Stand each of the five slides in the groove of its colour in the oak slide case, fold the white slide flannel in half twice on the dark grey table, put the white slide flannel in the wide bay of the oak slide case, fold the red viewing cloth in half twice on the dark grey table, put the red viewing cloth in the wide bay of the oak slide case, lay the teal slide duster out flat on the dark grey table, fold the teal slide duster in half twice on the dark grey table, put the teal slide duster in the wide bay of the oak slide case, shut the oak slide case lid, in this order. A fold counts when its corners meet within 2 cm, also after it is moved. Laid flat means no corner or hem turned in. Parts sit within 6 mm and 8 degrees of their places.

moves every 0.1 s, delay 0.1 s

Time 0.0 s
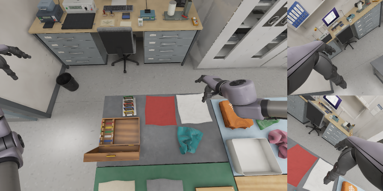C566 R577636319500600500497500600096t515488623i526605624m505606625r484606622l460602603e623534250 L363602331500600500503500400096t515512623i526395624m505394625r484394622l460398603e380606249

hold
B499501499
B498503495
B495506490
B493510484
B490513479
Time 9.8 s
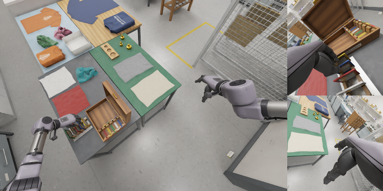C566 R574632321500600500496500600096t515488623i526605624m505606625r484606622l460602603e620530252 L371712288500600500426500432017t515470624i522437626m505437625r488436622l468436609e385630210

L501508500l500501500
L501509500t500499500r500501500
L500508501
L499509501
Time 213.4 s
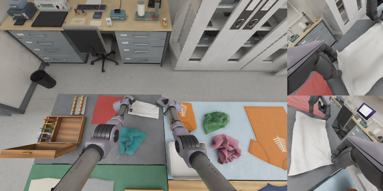C566 R538737331493600500435495576000t516544622i521555626m505552624r488543556l472540551e556641250 L478736336507600500462502407042t515482624i523427625m505422625r489460566l473462559e464630260

R500500500 L499499500t500499500e500502497
Lm500501500e500501498
L500500500
hold
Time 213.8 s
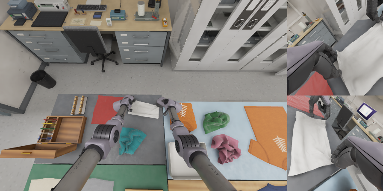C566 R538737331493600500435495576000t516544622i521555626m505552624r488543556l472540551e556641250 L478736336507600500462502407040t515481624i523426625m505425625r489460566l473462559e464630259

L499500501
L499500500e500502498
Le500503496
L499500500
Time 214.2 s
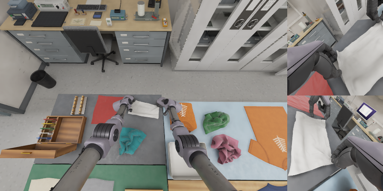C566 R538737331493600500435495576000t516544622i521555626m505552624r488543556l472540551e556641250 L477736336507600500462502407040t515480624i523426625m505426625r489460566l473462559e464630260

hold
L498496501500500499500
L497490498500501498500
L495487495500502497500
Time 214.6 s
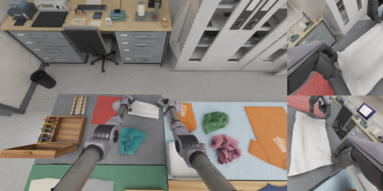C566 R538737331493600500435495576000t516544622i521555626m505552624r488543556l472540551e556641250 L477735337508600500462503407040t515480624i523426625m505426625r489460566l473462559e464632257

L495485496500502496500
L495484498500502496500
L495484497500502496500
L496486497500501496500
